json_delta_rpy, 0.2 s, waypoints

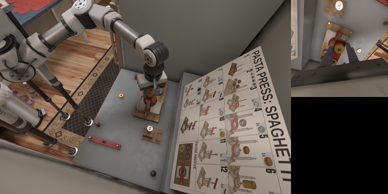R 787 99 243, 0 0 -100, -83 -56 0, 36. Camera 834 -251 753, -10 54 -84, 96 27 6

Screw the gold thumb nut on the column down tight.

{"arm": {"position": {"x": -0.1, "y": -0.1, "z": 0.0}, "rotation": {"roll": 0.0, "pitch": 0.0, "yaw": 11.0}, "grip": 0.15}}
